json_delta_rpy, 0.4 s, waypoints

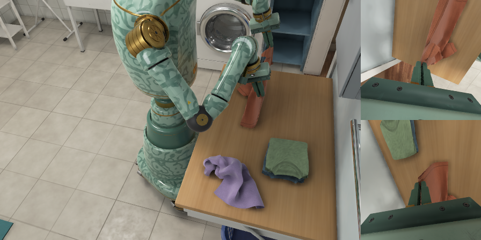R 439 -121 994, 36 0 -93, -93 0 -36, 4. L 443 120 1057, 34 -1 -94, -94 0 -34, 3. Base. Camera 438 -1022 1790, -24 64 -73, 96 28 -6

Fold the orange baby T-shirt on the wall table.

{"right": {"position": {"x": 1.7, "y": -0.2, "z": -1.9}, "rotation": {"roll": 0.3, "pitch": 0.2, "yaw": 0.0}, "grip": 0.06}, "left": {"position": {"x": 1.5, "y": 0.0, "z": -2.1}, "rotation": {"roll": 0.2, "pitch": 0.4, "yaw": 0.0}, "grip": 0.00}, "base": {"forward": 0.3, "left": -0.3, "turn_left": 0.0}}
